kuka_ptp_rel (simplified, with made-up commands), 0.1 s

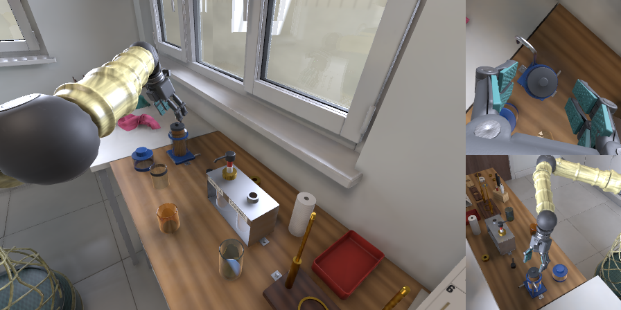R joints 116 57 72 105 88 73 43, 809 -315 214, 40 3 -92, 9 -100 1, 82. Torso joints 524. Camera 298 -979 572, 67 48 -56, 61 -79 4

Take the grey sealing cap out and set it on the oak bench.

PTP_REL {A1 -0.67, A2 -0.51, A3 -0.29, A4 -0.90, A5 -0.27, A6 -0.76, A7 -0.29}
